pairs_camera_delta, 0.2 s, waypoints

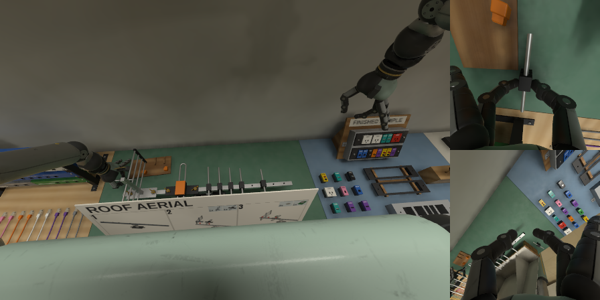R 445 -133 588, 0 53 85, 80 51 -32, 26, tips 0 -23 145, 23 101 130, 0 21 146, -23 102 129. L -525 150 856, -1 46 89, 8 88 -46, 17, tips 0 18 145, 23 -102 130, 0 -16 146, -23 -102 130. Base. Camera 847, 0 -52 -85

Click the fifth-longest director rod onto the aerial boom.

R: position x=+0 y=+0 z=+0 grip=+1 thumb thumb_x=+0 thumb_y=+0 thumb_z=+0 index index_x=+0 index_y=+2 index_z=-1 middle middle_x=+0 middle_y=+0 middle_z=+0 ring ring_x=+0 ring_y=+0 ring_z=+0 | L: position x=+0 y=-1 z=-1 grip=-16 thumb thumb_x=+0 thumb_y=-33 thumb_z=-19 index index_x=+0 index_y=+8 index_z=+7 middle middle_x=+0 middle_y=+45 middle_z=-32 ring ring_x=+0 ring_y=+6 ring_z=+5 | base forward=+0 left=+0 turn_left=+0.0
